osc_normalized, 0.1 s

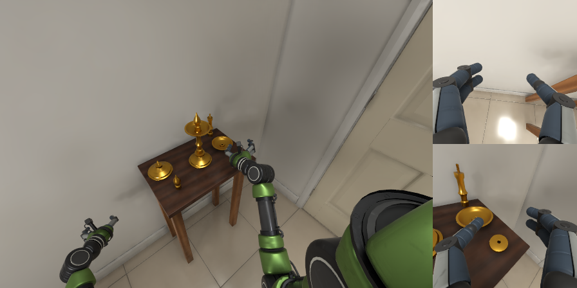R 656 -355 906, 88 -44 -20, -38 -89 25, 73, tips 0 -46 146, 12 44 147, -12 44 147. L 621 320 680, 77 28 -58, 34 -94 0, 76, tips 0 47 146, 12 -46 147, -12 -46 147. Base. Camera 111 -29 1478, 69 -26 -67, -36 -93 0

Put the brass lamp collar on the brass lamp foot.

[0.021, -0.016, -0.060, 0.060, 0.090, 0.048, -0.17, 0.000, 0.000, 0.000, 0.000, 0.000, 0.000, 0.000, 0.000, 0.000, 0.000, 0.000, 0.000, 0.000, 0.000, 0.000, -0.21, 0.000, 0.000, 0.000, 0.000, 0.000, 0.000, 0.000, 0.000, 0.000, 0.000, 0.000, 0.000]
